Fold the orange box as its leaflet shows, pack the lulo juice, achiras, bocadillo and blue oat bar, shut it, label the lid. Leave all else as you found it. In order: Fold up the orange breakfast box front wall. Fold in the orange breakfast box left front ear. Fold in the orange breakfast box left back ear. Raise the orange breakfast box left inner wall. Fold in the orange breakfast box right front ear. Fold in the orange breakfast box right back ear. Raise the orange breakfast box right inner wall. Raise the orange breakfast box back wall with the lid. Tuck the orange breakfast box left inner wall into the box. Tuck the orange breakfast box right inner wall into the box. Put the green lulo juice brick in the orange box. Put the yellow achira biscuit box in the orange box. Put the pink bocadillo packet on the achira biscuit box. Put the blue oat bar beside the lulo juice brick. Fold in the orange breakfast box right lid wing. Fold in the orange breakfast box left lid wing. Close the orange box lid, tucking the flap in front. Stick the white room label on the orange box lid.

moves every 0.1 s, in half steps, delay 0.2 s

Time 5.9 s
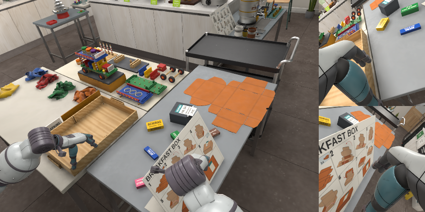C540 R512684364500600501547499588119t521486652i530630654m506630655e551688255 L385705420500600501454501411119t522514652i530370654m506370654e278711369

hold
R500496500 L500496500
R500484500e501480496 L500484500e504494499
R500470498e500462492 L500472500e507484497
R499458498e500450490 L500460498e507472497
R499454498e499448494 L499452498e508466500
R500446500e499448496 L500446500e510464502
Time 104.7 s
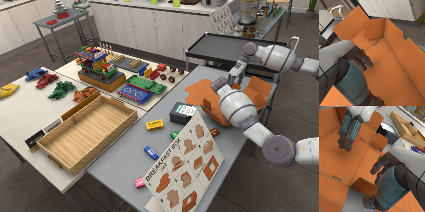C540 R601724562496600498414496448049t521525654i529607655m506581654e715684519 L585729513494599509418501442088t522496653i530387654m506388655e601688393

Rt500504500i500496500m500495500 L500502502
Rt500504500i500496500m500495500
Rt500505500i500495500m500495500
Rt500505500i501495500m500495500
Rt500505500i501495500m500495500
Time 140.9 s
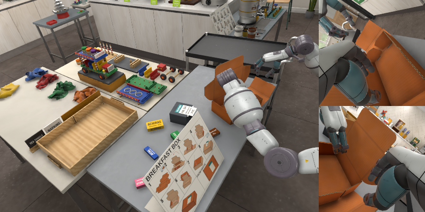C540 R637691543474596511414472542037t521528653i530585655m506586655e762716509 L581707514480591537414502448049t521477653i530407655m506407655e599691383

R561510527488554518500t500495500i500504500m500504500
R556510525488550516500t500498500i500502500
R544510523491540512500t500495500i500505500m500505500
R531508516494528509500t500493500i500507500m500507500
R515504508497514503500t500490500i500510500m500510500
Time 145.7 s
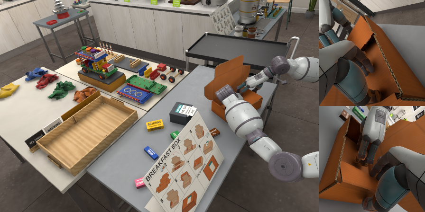C540 R612724537479593531404486477057t522521653i530598655m506600654e758699524 L583733516482592534417504445048t521476653i530408654m506407655e606700384

R498516510520492494500t500504500i500497500m500496500
R498514510517492498500 Li504490501
R500514510515492497500t500504500i500497500m500497500 Lt502503500
R500514510515492497500t500504500i500497500m500497500
R498514508515492497500i500496500
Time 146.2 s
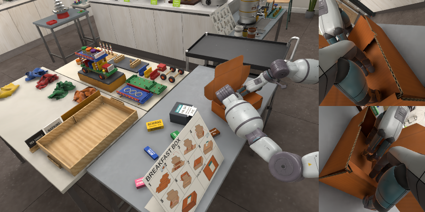C540 R612726539480586547406496467048t522525653i530593654m506593654e758698525 L583733516481592534417504445048t522476653i530408654m506407655e606700384

R500514510515492499500t500503500i500496500m500498500 Li504490502
R500512510515494499500t500503500i500496500m500497500 Lt501504501
R502514511515494497500i500496500
R500512508513494497500t500503500i500495500m500497500
Rt500503499 Li503489502
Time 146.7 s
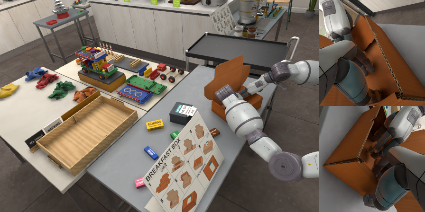C540 R613728540477578558408502461039t522530653i530590654m506589654e760697525 L583733516482592534417504445048t522476653i530408654m506407655e606700384

R496506507500498500500t500503499i500495499m500497500
Rt500503499 Lt501505500
Li504488501
Ri500496500m500499500
hold
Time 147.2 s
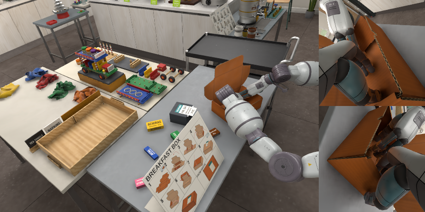C540 R613728541476576560409505458032t522534652i530588654m506585654e760697525 L583733516482592535416504445049t521477653i530408655m506407655e606700384

hold
R500508510504498507500t500501500i499495499m500499500 L500534500
R501510513508494516500 L500522500
R503510515511490523500t500502500 L500508500i504488502
R505506515512490526500i500496499 L502496500
R505506512512490526500t500504500i500496500m500499500 L501494502t499498500i502494500
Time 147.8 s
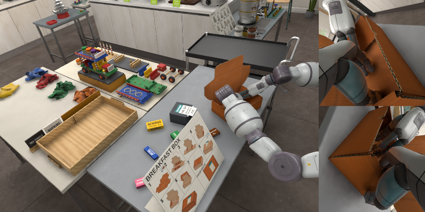C540 R613729542468571562411499455029t522535652i530586654m506584654e766699524 L582733516482592534416504445054t522480653i531405655m506407655e605699384

R504506509511490523500t500505499i500495499m500498499 Lt499499500i500491499
R503504507508492516500t501506499i500494499 Lt500488499i497500499m500504499
Rt501507499i500493499m500497500 L500500498t501477496i497511499m500507498
Rt501507499i500492499m500498500 Lt502473493i498518498m500509497
Rt501509498i500492498m500498500 Lt501481495i499516498m500505498
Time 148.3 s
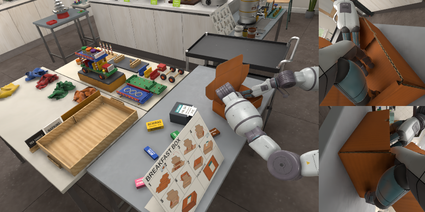C540 R614729545451558565416488448027t522536652i530585654m506582653e775702522 L582732516481593532416501445051t522473653i531395655m506409654e605699384

Rt501511498i500490498m500497500 Lt498519504i500502500m500493502
Rt502512497m500497499 Li500497501
Rt502512497i500489497m500497499
Rt502513497i499488497m500497499
R500508500t502514496i499488497m500497499
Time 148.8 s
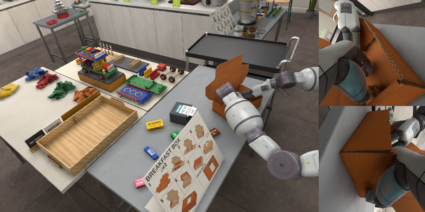C540 R613729545451558565416488447022t521538652i530583655m506579653e775702522 L582732516480593532416501445045t521474653i530408655m506408655e605699384

R500516500t503515496i499487497m500496499
R500524500
R500530500t505516496i500487497m500496499
R500530500t506518495m500495499
Rt505517495i500487496
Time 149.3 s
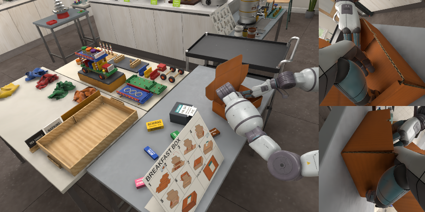C540 R613730544451558565416487448018t519540652i529580654m506577653e774703522 L583731516480593532416501445050t521477654i530407655m506407655e605699384

Rt505518495i500487496m500494498
hold
Rt506519494i500487496m501494498
Rt507519494i500487496m501493498
Rt507520494 L497504503
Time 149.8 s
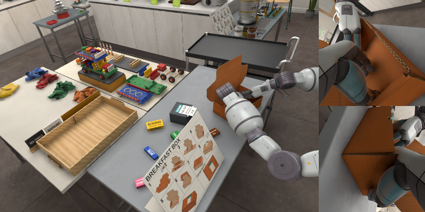C540 R613731544452559565415488448011t517544651i530575654m506576653e774702522 L583732515480593532416501445050t521477654i530407655m506407655e605699384

Rt507521493i499487495m500493498 L495504505
hold
Rt508521492i500486495m500491497
hold
hold
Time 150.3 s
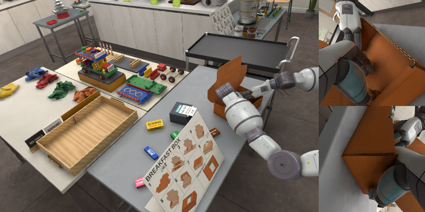C540 R613731544452560564415488448007t516546651i529572653m506575654e774702522 L582732516480593532416501445050t521477654i530407655m506407655e605698385

hold
hold
hold
R500532502t507518494i499490496m500493497
R500544502t507514496i499493497m500495498
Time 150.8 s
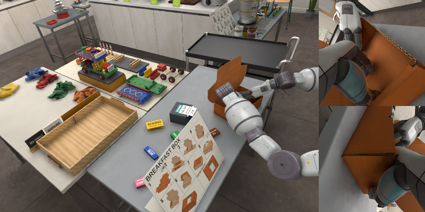C540 R613731544452560565415488448005t516547650i531570653m506574654e774702522 L582732516480593532416501445050t521477654i530407655m506407655e605698385

R501554502t507511497i499495498
R501562504t508509498i500497499m501497499
R501564506507498506500t508508498i500499499
R501562506t507508499
R500560508t507507499m500498500
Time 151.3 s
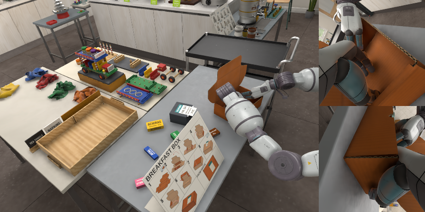C540 R614733543454563563415488449005t515546651i530569652m506574653e773702523 L582731515480593532416501445050t521477654i530407655m506407655e605698385

Ri500500501
Rt506506498
Rt506508498i500499500m500497499
hold
Rt504506499
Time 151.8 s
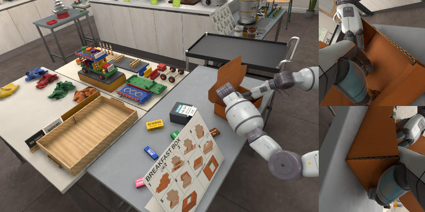C540 R614734543455565561415488449006t517545652i529569652m506573654e772701523 L583731515480593532416501445050t521477654i530407655m506407655e605699385

R500552510t501502500m500499500
R498548510t500499500m500501500
R498542510i500501500
R500538510t500499500m500502500
R499534512i500502501
R497532512t501497500i500504501m500503500
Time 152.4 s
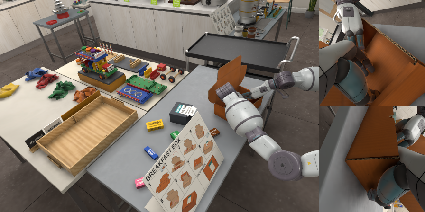C540 R614734543455565561415489449009t516543652i529569652m506575654e772700524 L582732516480593532416501445050t521477654i530407655m506407655e605699385

R498530510t502492500i501510501m500507500
R498528510t503491500i501512501m500508500
R500516510t503493501
R500506510t503496501i500505501m500503501
R498504508
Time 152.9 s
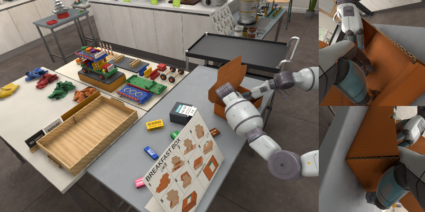C540 R614733543454564562415489449028t519534652i530582654m506583654e773701523 L582732516480593532416501445050t521477654i530407655m506407655e605699385

hold
hold
L500504500
R501510504
R501496504 L500500500
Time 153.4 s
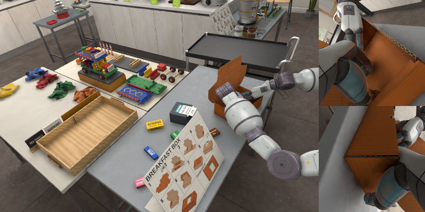C540 R613732544452560564415488448032t521532653i530584654m506585655e774703522 L582732516480593532416501445050t521477654i530407655m506407655e605698385

R501482504503498503500t500498500i500502500m500501500 L500496502
R504470501499490496500 L500494502
R508466494493482486500 L500488500
R510458492487476478500t500497500i500503500m500503499 L503464497497492497500
R512454491481474475500t500499500i500501500m500501499 L505438495491484494500
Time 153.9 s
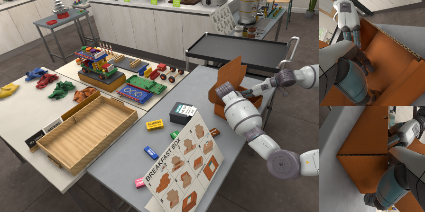C540 R614726544451563560418491443035t521530653i530586654m506586655e774694528 L582730516480593532416501445050t521477654i530407655m506407655e604698385

R513444489479480475500t500496500i500504500m500504500e481422539 L505420495490480491500
R510438484477492474500t500499500i500501500m500501500e472448522 L507414496490480491500t501499500m500501500
R508428494473500475500t500496500i500504500m500504500e469452519 L498430481490484491500t501501500i500499500m500499500
R509416512472504479500t500499500i500501500m500501500 L484456461492490492500t500499500i500501500m500501500
R515412542473504483500t501496500i500504500m500504500 L472472434494492490500t500502500i500498500m500498500
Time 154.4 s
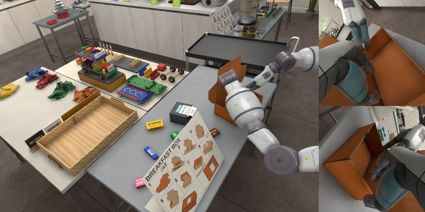C540 R617711540460582541425496434042t521527653i530589654m506589654e769674538 L583710513482596521426501432049t521477654i530407655m506407655e600690385

R516410570474502488500t501499500i500501500m500501500 L462466415492490490500t500500499i499500500m500500499e474486436
R519410585476500490500t500496500i500504500m500504500 L457456402491490488500t500503500i500497500m500497500
R520412589478500491500t500499500i500501500m500501500 L455452395491490488500t500501500i500500499m500499500
R520414591478500491500t500496500i500503500m500504500 L454456391491488488500t500504500i500497500m500496500
R520412591479500493500t500499500i500501500m500501500 L454454391489488485500t500501500i500499500m500499500
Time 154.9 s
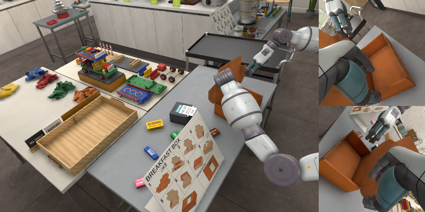C540 R623688557470593521423489437050t521523653i530594654m506594654e764663541 L574699490490599513433503426053t521479653i530405654m506405654e593687369

R517416584479502493500t500496500i500503500m500504500e459448509 L452452390489490485500t500503500i500496500m500497500
R518422580481502492500t500499500i500501500m500500501e454444505 L452452390489490485500t500501500i500499500m500500501
R515434567485500492500t500496500i500504500m500503500e452450503 L454452391489488487500t500503500i500496500m500497500
R510448552489500495500t500496500m500503500 L452450390489488487500t500501500i500500501m500499500
R505472530493502496500 L454454389489488485500t500503500i500497500m500496500
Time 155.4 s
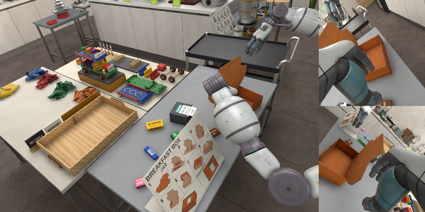C540 R628667578475597503422482439056t521520653i530597654m506597655e752650543 L561686460501600504442504419059t521482653i530402654m506402655e588680350

R503488513 L452450390489488485500t500501500i500501500m500499500
L454452391489490487500t500504500i500497500m500497500e490456438
L454452391489490487500t500501500i500499500m500500499e487436425
L453454392489488487500t500503500i500496500m500497500e490436428
L456456397491488488500t501500500i500499500m500499500e492438437
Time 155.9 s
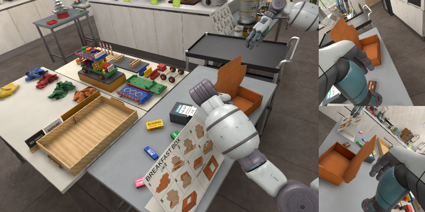C540 R629663582477597500422481441062t521517653i530599654m506599654e749647543 L549673430513599495451502413066t521485653i530399655m506399654e585669332

L464464416492492490500t500504500i500496500m500496500e495446450
L472472434494494492500t500503500e498464467
L484484463495496495500
R500500502 L493492486
hold
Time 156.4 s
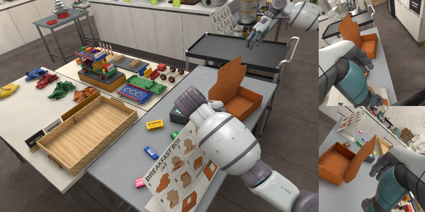C540 R629663582477597500422481441062t521517653i530599654m506599654e749647543 L541664409522597491458501409073t521488653i530395655m506395654e584658320

L500502502
hold
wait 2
L502498499
hold
hold
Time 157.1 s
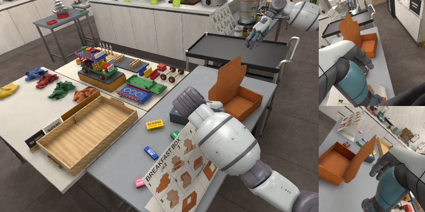C540 R629663582477597500422481441062t521517653i530599654m506599654e749647543 L541664409522597490458500409073t521489653i530395655m506395654e584658320

hold
hold
Le499478485
Le500462475
Le500458473
Le499460477
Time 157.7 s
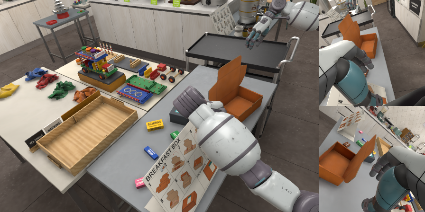C540 R629663582477597500422481441062t521517653i530599654m506599654e749647543 L541664409522597490458500409073t521489653i530395655m506395654e584654317

Le502460476
Le500462482
Le502464482
Le502464484
Le501464486
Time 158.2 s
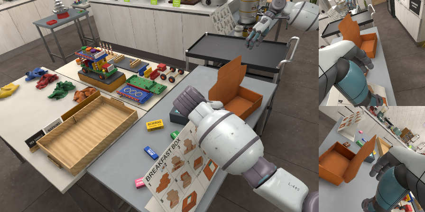C540 R629663582477597500422481441062t521517653i530599654m506599654e749647543 L541664409522597490458500409073t521489653i530395655m506395654e584643312

Le500466490
Le503468488
Le502468490
Le502470492
Le501468494
